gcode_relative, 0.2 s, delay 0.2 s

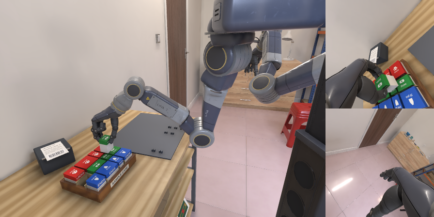R 532 -64 1058, 0 0 -100, 100 0 0, 96, tips 15 -12 123, 21 106 124, 4 106 125, -13 107 122, -28 104 102. L 140 625 910, -22 14 -97, -29 -95 -7, 29, tips 15 -24 125, 24 -69 125, 6 -68 125, -10 -42 56, -22 -42 51. Base. Camera -450 377 1259, 93 4 -37, 2 -100 -5

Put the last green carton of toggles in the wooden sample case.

T2 G91 G1 X-43.4 Y15.6 Z-3.8 A0.7 B0.2 C-1.8 S14.8
